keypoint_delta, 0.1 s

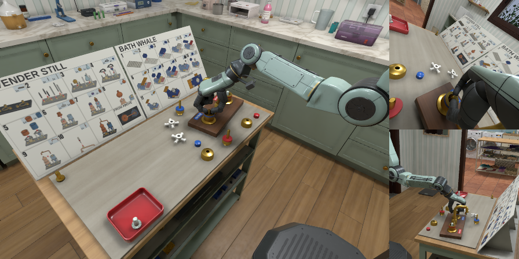R 72 493 682, -4 100 0, -100 -4 4, 4, tips 22 38 128, 24 68 130, 8 54 75, -13 51 68. Base. Camera 561, 2 65 76, 100 -4 0

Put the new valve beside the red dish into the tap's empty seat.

R500500500516501499484500501t500488502i498515500m500498508r500498507 B500500500
